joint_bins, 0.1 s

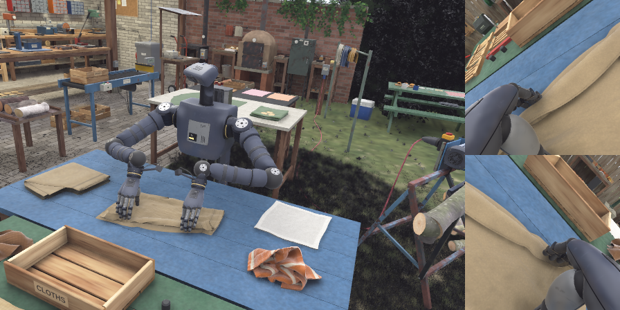R joints 60 27 -66 98 37 -74 46, 592 -45 818, 5 1 -100, 95 32 5, 96, tips 15 -12 123, 21 105 124, 4 105 126, -13 107 121, -28 104 102. L joints 57 48 -66 117 33 -86 72, 538 197 816, 3 1 -100, -98 -18 -3, 96, tips 15 11 123, 21 -106 124, 4 -107 125, -12 -107 122, -28 -104 102. Torso joints 592. Base. Camera 1603 787 1621, -86 -34 -38, -40 91 9

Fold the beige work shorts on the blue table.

128 127 128 127 128 129 127 255 128 128 128 128 128 128 128 129 127 129 128 128 128 128 128 128 128 128 127 128 129 128 231 128 128 128 128 128 128 128 128 128 128 128 128 128 128 128 128 128 128 128
